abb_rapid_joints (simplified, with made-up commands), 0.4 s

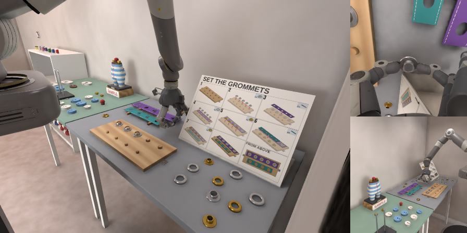R joints 16 52 26 105 -50 38 14, 589 44 48, 1 0 -100, 98 21 1, 34, tips 0 -30 158, 30 116 164, 0 27 160, -30 111 168. Torso joints 864. Camera 108 -553 435, 59 70 -41, 77 -64 1
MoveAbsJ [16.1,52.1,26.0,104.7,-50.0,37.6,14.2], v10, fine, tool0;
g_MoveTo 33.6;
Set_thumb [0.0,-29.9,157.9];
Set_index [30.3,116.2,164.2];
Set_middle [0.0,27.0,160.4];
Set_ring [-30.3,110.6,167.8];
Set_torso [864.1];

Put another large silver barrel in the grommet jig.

MoveAbsJ [16.0,44.7,23.1,120.8,-51.8,26.6,24.5], v300, fine, tool0;
g_MoveTo 18.8;
Set_thumb [0.0,-28.7,157.4];
Set_index [30.3,112.2,166.8];
Set_middle [0.0,23.5,158.9];
Set_ring [-30.3,110.6,167.9];
